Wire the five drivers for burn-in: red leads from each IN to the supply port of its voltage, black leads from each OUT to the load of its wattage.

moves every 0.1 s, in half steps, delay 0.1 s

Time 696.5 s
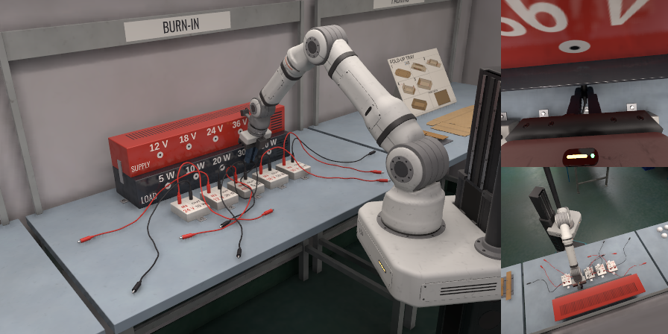C522 R493661656478594527577500563011e548548582

R500500497
R503500494
hold
hold
R499500499
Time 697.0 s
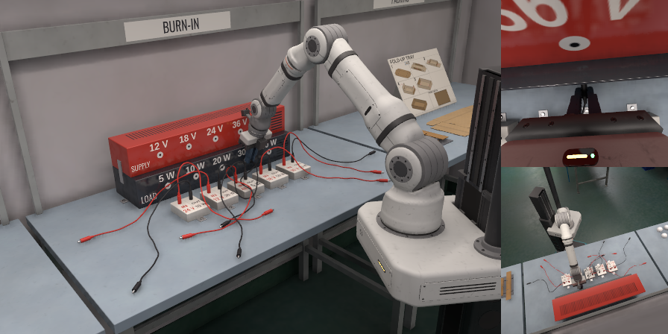C522 R493662656477593529578500563011e548547581

R496500502499500499512
hold
R499500501
hold
R501498499
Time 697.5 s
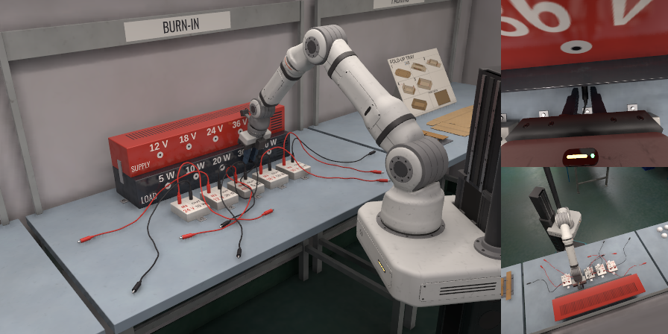C522 R493662656477593528578500563023e548548581

hold
hold
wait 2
R501492499
R504480496
R514450488
